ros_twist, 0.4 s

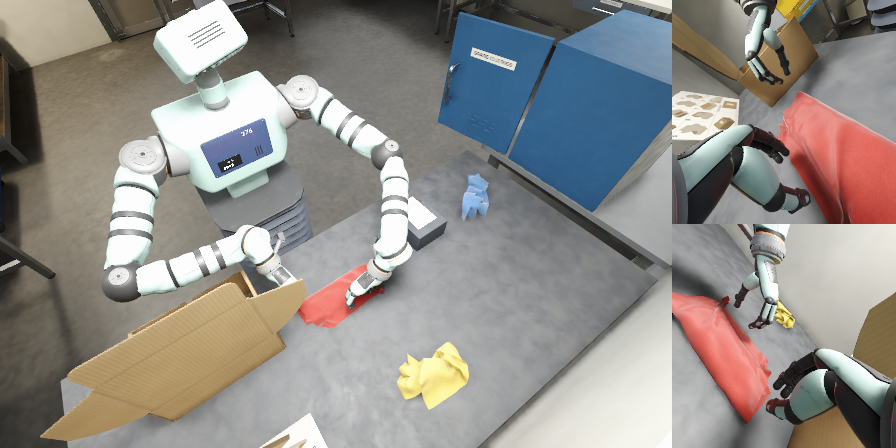R 450 -65 79, 9 2 -100, 98 19 9, 12, tips 13 27 105, 18 52 106, 3 51 105. L 542 88 45, 0 0 -100, -2 100 0, 46, tips 13 -10 104, 18 -69 105, 3 -69 106. Base. Camera 884 -138 925, -54 28 -79, 54 84 -7

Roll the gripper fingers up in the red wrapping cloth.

right_twist: {linear: {x: -0.029, y: -0.027, z: 0.005}, angular: {x: 0.00, y: 0.00, z: 0.39}}
right_gripper: {position: 0.012}
right_thumb: {thumb_x: 0.000, thumb_y: 0.000, thumb_z: 0.000}
right_index: {index_x: 0.000, index_y: 0.000, index_z: 0.000}
right_middle: {middle_x: 0.000, middle_y: 0.000, middle_z: 0.000}
left_twist: {linear: {x: -0.009, y: -0.094, z: -0.015}, angular: {x: -0.01, y: 0.00, z: -0.08}}
left_gripper: {position: 0.054}
left_thumb: {thumb_x: 0.001, thumb_y: 0.004, thumb_z: 0.000}
left_index: {index_x: 0.000, index_y: -0.003, index_z: 0.000}
left_middle: {middle_x: 0.000, middle_y: -0.005, middle_z: 0.000}
cmd_vel: {linear: {x: 0.000, y: 0.000}, angular: {z: 0.000}}
